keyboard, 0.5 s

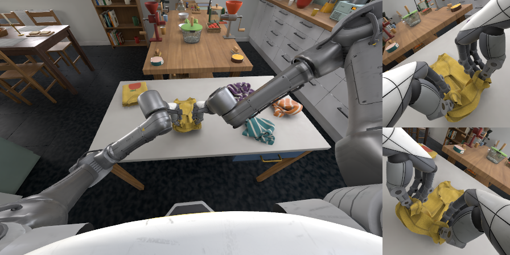R 27 496 411, -15 98 -11, -28 6 96, 3, tips 18 44 132, 24 63 135, 6 63 135, -11 59 131. L -67 496 403, 16 98 -8, -13 -6 -99, 3, tips 17 -43 133, 25 -63 135, 6 -63 135, -11 -58 131. Base. Camera 1413, 0 80 60, 100 0 0

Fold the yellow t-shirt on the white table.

R> r1 w2 x3 index 0 -2 0 L> a1 r1 w2 x3
